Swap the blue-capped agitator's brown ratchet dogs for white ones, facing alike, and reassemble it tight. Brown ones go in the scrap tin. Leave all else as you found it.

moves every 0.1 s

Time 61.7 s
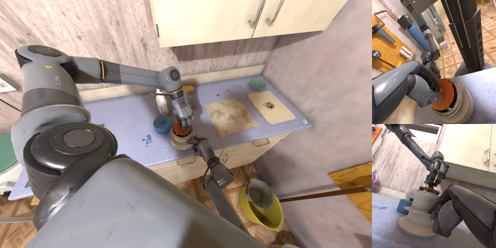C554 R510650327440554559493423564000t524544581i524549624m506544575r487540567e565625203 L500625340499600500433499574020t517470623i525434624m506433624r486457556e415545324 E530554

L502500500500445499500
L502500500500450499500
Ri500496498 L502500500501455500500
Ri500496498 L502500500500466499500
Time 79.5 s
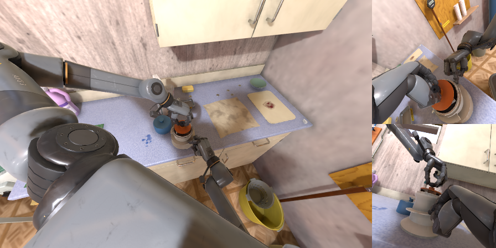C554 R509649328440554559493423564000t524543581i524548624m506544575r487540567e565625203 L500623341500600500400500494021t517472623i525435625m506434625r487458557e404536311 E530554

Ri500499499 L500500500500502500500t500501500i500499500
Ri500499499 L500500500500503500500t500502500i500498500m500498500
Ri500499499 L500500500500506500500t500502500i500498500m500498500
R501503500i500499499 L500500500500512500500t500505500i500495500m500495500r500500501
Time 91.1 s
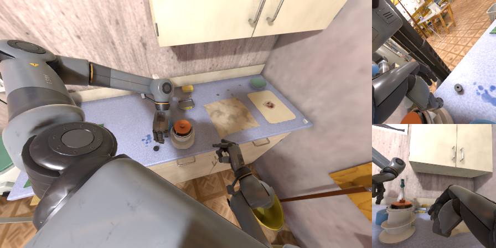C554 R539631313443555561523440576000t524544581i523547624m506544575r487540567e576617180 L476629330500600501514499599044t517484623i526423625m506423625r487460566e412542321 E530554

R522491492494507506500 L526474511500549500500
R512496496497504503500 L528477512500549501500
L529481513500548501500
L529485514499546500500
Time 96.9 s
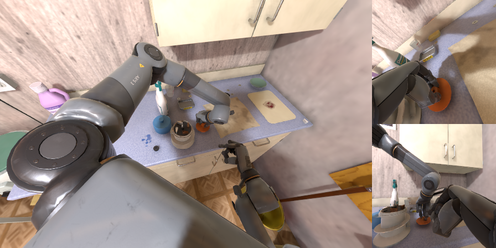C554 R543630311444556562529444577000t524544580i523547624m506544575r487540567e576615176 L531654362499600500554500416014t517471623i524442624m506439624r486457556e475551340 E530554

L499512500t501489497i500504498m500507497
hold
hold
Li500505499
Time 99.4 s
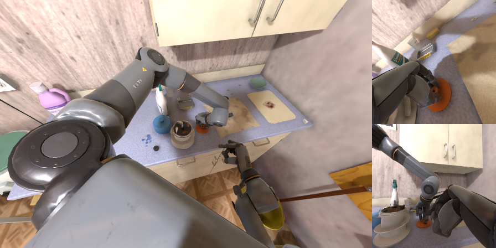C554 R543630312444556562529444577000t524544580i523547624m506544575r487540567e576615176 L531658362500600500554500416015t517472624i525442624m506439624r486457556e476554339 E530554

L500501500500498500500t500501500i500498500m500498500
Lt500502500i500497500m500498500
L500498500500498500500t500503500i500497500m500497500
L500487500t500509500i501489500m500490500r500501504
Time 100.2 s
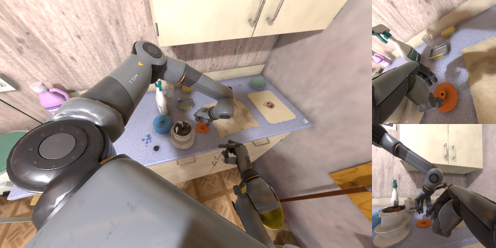C554 R543630312444556562529444577000t524544580i523547624m506544575r487540567e576615176 L530645361501600500578500437043t517484624i526424625m506424624r487459562e476550340 E530554

L496480496500450501500m500499500r500501504
L496484496500450501500r500501503
L495484496500450500500
L493485495500450500500r500500501
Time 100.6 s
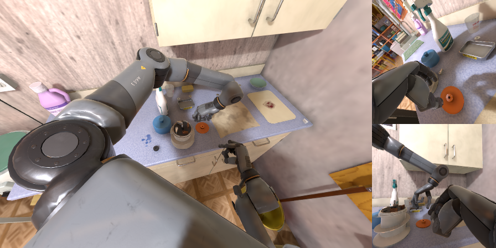C554 R543630311444556562529444577000t524544580i523547624m506544575r487540567e576615176 L528637359500600500600500507044t517483624i526423625m506423624r487460566e478554339 E530554

L493486495500450500500
L493487494500450500500
L492488494500450500500
L491489493500451500500
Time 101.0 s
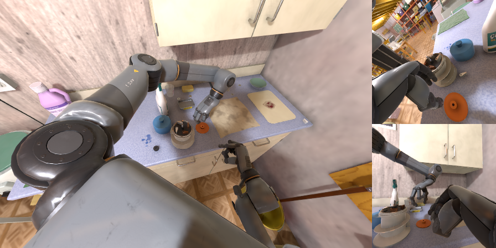C554 R543630311444556562529444577000t524544580i523547624m506544575r487540567e576615176 L526632357500600500574499567044t517483624i526423625m506423624r487460567e470558340 E530554

L490489492500451500500
L489490491500450500500
L489491490500450500500
L489491490500450500500e445491492
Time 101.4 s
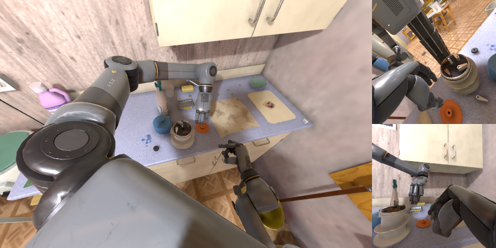C554 R543630311444556562529444577000t524544580i523547624m506544575r487540567e576615176 L521627353499600501499499600044t517483624i526423625m506423624r487460567e451559339 E530554

L489491490500450499500
L488492489500450499500
L488492489500451500500
L489492489500452500500
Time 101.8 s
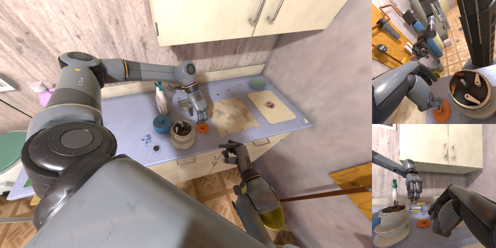C554 R543629311444556562529444577000t524544580i523547624m506544575r487540567e576615176 L517623349499600500438499579044t517483624i526423625m506423624r487460567e427553332 E530554

L490492490500455499500
L493493492501465499500
L495496494501476499500
L498499497500487499500
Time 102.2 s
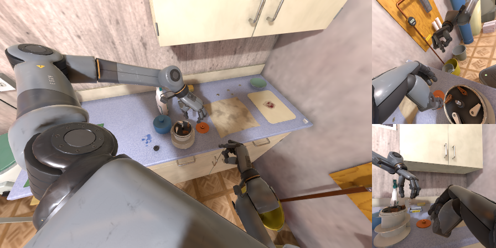C554 R543629312444556562529444577000t524544580i523547624m506544575r487540567e576615176 L513620346500600500404500527044t517483624i526423625m506423624r487460567e414545323 E530554

L499500499
hold
hold
hold
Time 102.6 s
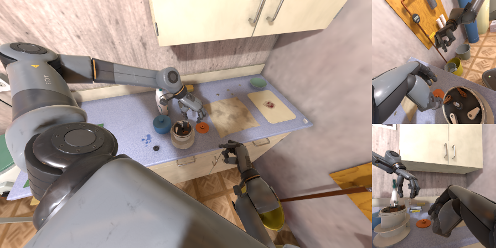C554 R543629311444556562529444577000t524544580i523547624m506544575r487540567e576615176 L512620345500600500403500524044t517483624i526423625m506423624r487460567e413544322 E530554

L494506498t500497500i500503500m500502500
L488513498500500501500t500491500i499509500m500508500
L488514498t500498500i500501500m500501500
L493511499t501492499i500504499m500503499r500500499
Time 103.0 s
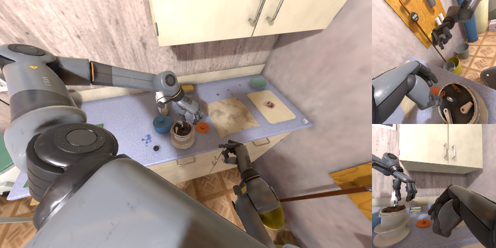C554 R543629312444556562529444577000t524544580i523547624m506544575r487540567e576615176 L509624344500600500403500523033t517478624i526429625m506428624r487460567e412544321 E530554

L497509500t500498500i500504500m500503500r500500499
L499509500t500496500r500501500
L500509500t500497500i500504500m500504501r500500501
L500509499t500497500i500503500m500504500
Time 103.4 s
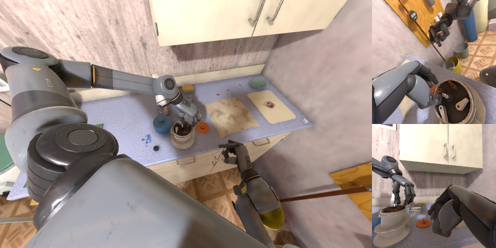C554 R543629311444556562529444577000t524544580i523547624m506544575r487540567e576615176 L508628344500600500403500523027t517475624i525432625m506431624r487460567e412546321 E530554

L500509499t500494499i500504499m500503499r500499499
L500509500t500499500i500501500m500502500r500500499
Lt500497499i500502499m500502499
Lt501492498i500504499m500505499r500500497
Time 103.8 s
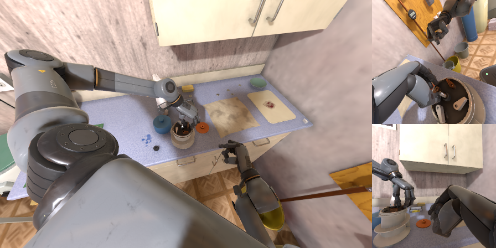C554 R543629312444556562529444577000t524544580i523547624m506544575r487540567e576615176 L508631344500600500403500524020t517471623i525435624m506434624r487460566e412547322 E530554

Lt500502501i500498501m500500501r500500501
Lm500499501
hold
L500501500t500499500i500501500m500501501
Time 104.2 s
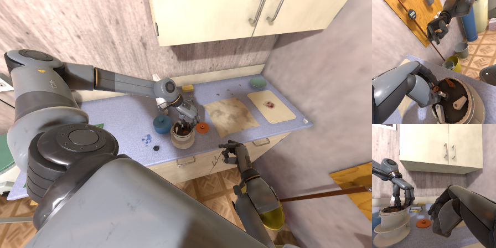C554 R543629312444556562529444577000t524544580i523547624m506544575r487540567e576615176 L508631344500600500403500524020t517472624i525436624m506436624r487460567e412547322 E530554

Lt500494500i500504500m500504501
hold
Lt500495500i500504500m500504500
Lt500495500i500504500m500505500
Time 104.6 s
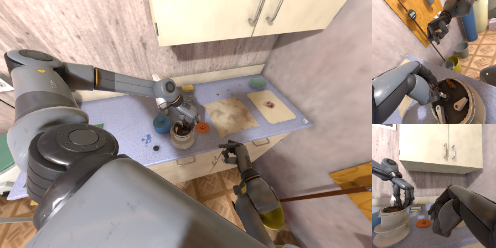C554 R543629312444556562529444577000t524544580i523547624m506544575r487540567e576615176 L508631344500600500403500524011t517467624i525440624m506440624r487460567e412547322 E530554

Lt500500499i500504500m500505500
Li500505500
Lt500498499i500501499m500499500
Lt501489498i500502499m500501499r500500499
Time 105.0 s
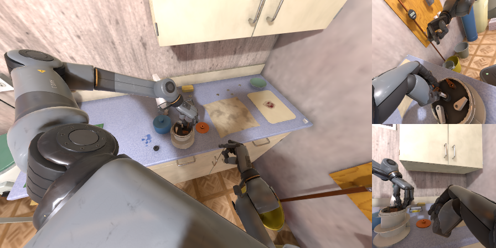C554 R543629312444556562529444577000t524544580i523547624m506544575r487540567e576615176 L508631344500600500403500524008t517468623i524443625m506444624r487460567e412547322 E530554

Lt502482495i500504498m500503498r500500497
L500499500t502479493i499508497m500506497
L500489500500501500500t502482494i499509497m500507497r500500497
L501478501500504500500r500500497
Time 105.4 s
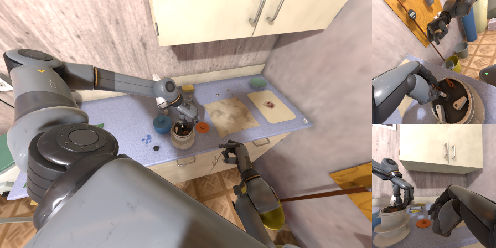C554 R543629311444556562529444577000t524544580i523547624m506544575r487540567e576615176 L508631344500600500403500524004t516463623i525442625m506443624r487460564e412547321 E530554

L503475504500517500500i499510496r500500497
L504479508500531500500t502489496i499508497m500505498r500500497
L505487513499541500500t502488496r500500497
L505494515499547500500t502486495i499509497m500506497e538515527
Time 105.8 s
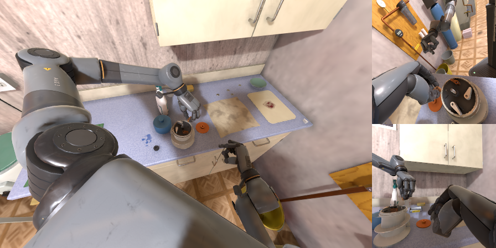C554 R543629312444556562529444577000t524544580i523547624m506544575r487540567e576615176 L509621347500600501415500553005t516464623i525442625m506443624r487460561e418549327 E530554

L506498514500549500500t503484494m500507497r500499497
L506498513500549501500t503483494i499510497
L505499512500549501500
L505499513500549500500r500499499
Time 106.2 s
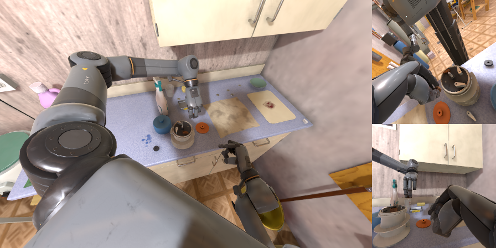C554 R543630311444556562529444577000t524544580i523547624m506544575r487540567e576615176 L511620353500600500481500598004t517463623i525441625m506444624r487459557e437555337 E530554

L505500513501549500500
L505500514501549501500
L504500515501549501500
L504501515501550501500e535483504
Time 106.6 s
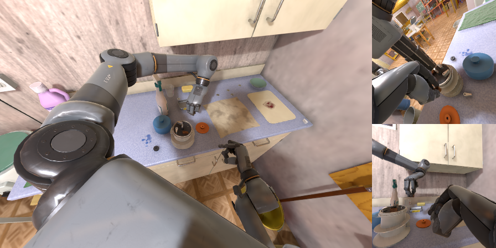C554 R543630311444556562529444577000t524544580i523547624m506544575r487540567e576615176 L513620359501600500544500590004t517463623i525442625m506444624r487458557e455554340 E530554

L504501516501549500500e531472501
L503501518501549500500e524474500
L502503519501549500500
L501506522501549500500
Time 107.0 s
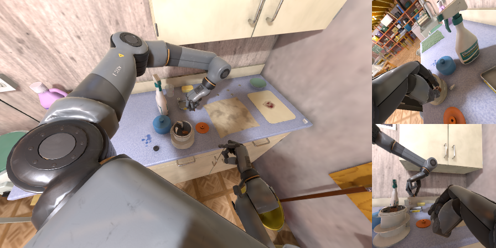C554 R543630312444556562529444577000t524544580i523547624m506544575r487540567e576615176 L515621367501600500596499529004t517463623i525442625m506444624r487458557e464544341 E530554

L499510529500549500500
L496514536500548500500
L493521544501543500500
L490527552501539500500
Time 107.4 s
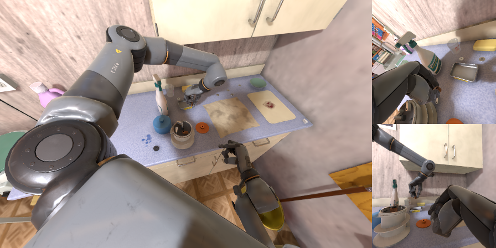C554 R543630312444556562529444577000t524544580i523547624m506544575r487540567e576615176 L514627382500600499592500460004t517463623i525442625m506444624r487458557e463542341 E530554

L487531556501537499500
L487531556501536499500
L487529552501534499500
L488526548501532499500
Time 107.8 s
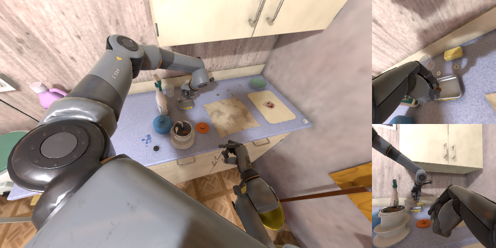C554 R543630311444556562529444577000t524544580i523547624m506544575r487540567e576615176 L509640406499600499559499419004t517463623i525442625m506444624r487458557e459548341 E530554

L491520538501524499500
L494514526501516499500t502484494i499511495r500499499
L497507513502509499500
hold
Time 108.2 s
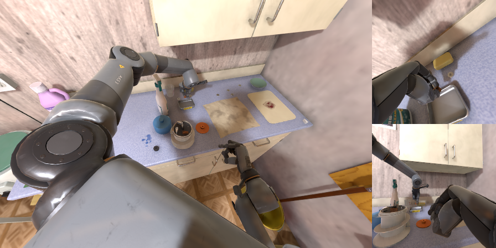C554 R543630311444556562529444577000t524544580i523547624m506544575r487540567e576615176 L506646417499600499536499407004t517463623i524442625m506444624r486457556e458554341 E530554

hold
hold
hold
hold
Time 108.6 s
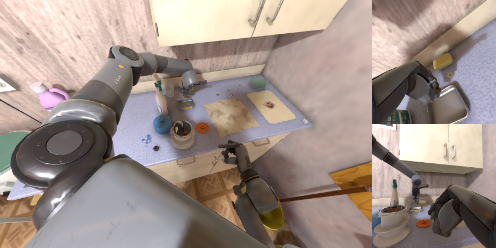C554 R543630311444556562529444577000t524544580i523547624m506544575r487540567e576615176 L506646418500600500535500406004t517463623i525442624m506444624r486457556e458553341 E530554

L496503493499500499500
L492506485
L488508480
L488508480
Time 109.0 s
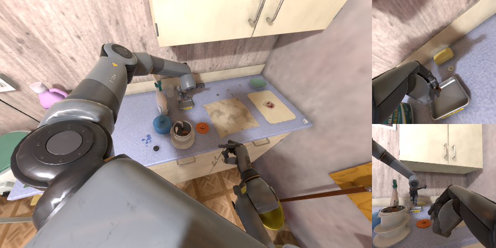C554 R543630312444556562529444577000t524544580i523547624m506544575r487540567e576615176 L502649411501600500534499406004t517463623i525442624m506444624r486457556e453552340 E530554

L492512485
L496515492
L499516497
L500514500
